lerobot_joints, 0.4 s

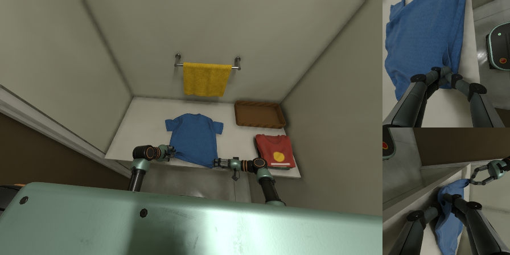R joints -10 12 79 79 -77 -106, 363 -116 38, 12 89 -44, 6 44 90, 0, tips 0 -6 146, 12 2 147, -12 6 148. L joints -19 -2 111 22 -70 -18, 401 144 60, 38 -37 -85, -88 14 -45, 0, tips 0 6 146, 12 0 145, -12 -4 147. Torso joints 842. Base. Head 5 57. Camera 121 6 790, 54 5 -84, 9 -100 0
{"right_j1.pos": -9.6, "right_j2.pos": 12.1, "right_j3.pos": 79.4, "right_j4.pos": 79.5, "right_j5.pos": -76.5, "right_j6.pos": -105.9, "right_grip.pos": 0, "right_thumb_x.pos": 0.0, "right_thumb_y.pos": -5.8, "right_thumb_z.pos": 146.1, "right_index_x.pos": 11.5, "right_index_y.pos": 1.5, "right_index_z.pos": 146.6, "right_middle_x.pos": -11.5, "right_middle_y.pos": 6.0, "right_middle_z.pos": 147.6, "left_j1.pos": -18.9, "left_j2.pos": -1.7, "left_j3.pos": 110.9, "left_j4.pos": 21.8, "left_j5.pos": -69.7, "left_j6.pos": -17.8, "left_grip.pos": 0, "left_thumb_x.pos": 0.0, "left_thumb_y.pos": 6.4, "left_thumb_z.pos": 145.5, "left_index_x.pos": 11.5, "left_index_y.pos": 0.0, "left_index_z.pos": 145.2, "left_middle_x.pos": -11.5, "left_middle_y.pos": -3.6, "left_middle_z.pos": 147.2, "t1.pos": 841.9, "forward.pos": 0.0, "left.pos": 0.0, "turn_left.pos": 0.0, "pan.pos": 5.0, "tilt.pos": 57.0}

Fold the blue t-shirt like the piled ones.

{"right_j1.pos": -9.7, "right_j2.pos": 12.1, "right_j3.pos": 79.5, "right_j4.pos": 79.5, "right_j5.pos": -76.5, "right_j6.pos": -105.9, "right_grip.pos": 0, "right_thumb_x.pos": 0.0, "right_thumb_y.pos": 25.4, "right_thumb_z.pos": 125.8, "right_index_x.pos": 11.5, "right_index_y.pos": -21.4, "right_index_z.pos": 132.8, "right_middle_x.pos": -11.5, "right_middle_y.pos": -20.6, "right_middle_z.pos": 133.0, "left_j1.pos": -19.9, "left_j2.pos": -1.2, "left_j3.pos": 111.1, "left_j4.pos": 23.1, "left_j5.pos": -68.1, "left_j6.pos": -18.8, "left_grip.pos": 0, "left_thumb_x.pos": 0.0, "left_thumb_y.pos": -23.4, "left_thumb_z.pos": 126.4, "left_index_x.pos": 11.5, "left_index_y.pos": 20.1, "left_index_z.pos": 132.9, "left_middle_x.pos": -11.5, "left_middle_y.pos": 21.8, "left_middle_z.pos": 132.5, "t1.pos": 841.9, "forward.pos": -0.1, "left.pos": 0.0, "turn_left.pos": 0.0, "pan.pos": 5.0, "tilt.pos": 57.0}
